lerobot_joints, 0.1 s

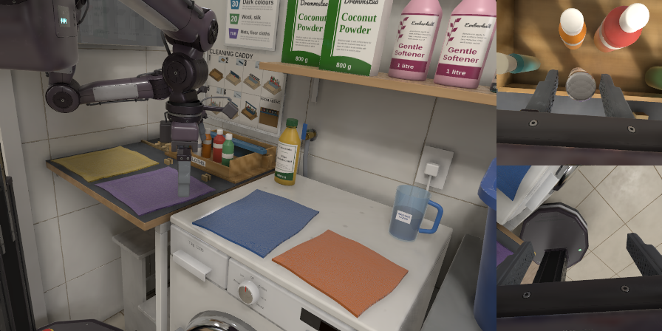R joints 95 56 -111 120 -74 -6 153, 385 -222 1044, 0 0 -100, 0 -100 0, 110. L joints -11 10 11 111 -4 -83 37, 449 368 965, 29 23 -93, 64 -77 0, 49. Torso joints 901. Base. Camera 367 -879 1321, 21 91 -35, 98 -19 8
{"right_j1.pos": 94.7, "right_j2.pos": 56.3, "right_j3.pos": -110.8, "right_j4.pos": 120.2, "right_j5.pos": -73.9, "right_j6.pos": -6.1, "right_j7.pos": 152.6, "right_grip.pos": 100, "left_j1.pos": -11.3, "left_j2.pos": 10.1, "left_j3.pos": 10.9, "left_j4.pos": 111.3, "left_j5.pos": -4.4, "left_j6.pos": -83.1, "left_j7.pos": 36.9, "left_grip.pos": 44, "t1.pos": 900.6, "forward.pos": 0.0, "left.pos": 0.0, "turn_left.pos": 0.0}

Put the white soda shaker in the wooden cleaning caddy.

{"right_j1.pos": 94.7, "right_j2.pos": 56.3, "right_j3.pos": -110.8, "right_j4.pos": 120.2, "right_j5.pos": -73.9, "right_j6.pos": -6.1, "right_j7.pos": 152.6, "right_grip.pos": 100, "left_j1.pos": -11.2, "left_j2.pos": 10.1, "left_j3.pos": 10.9, "left_j4.pos": 111.2, "left_j5.pos": -4.4, "left_j6.pos": -83.2, "left_j7.pos": 36.9, "left_grip.pos": 42, "t1.pos": 900.6, "forward.pos": 0.0, "left.pos": 0.0, "turn_left.pos": 0.0}
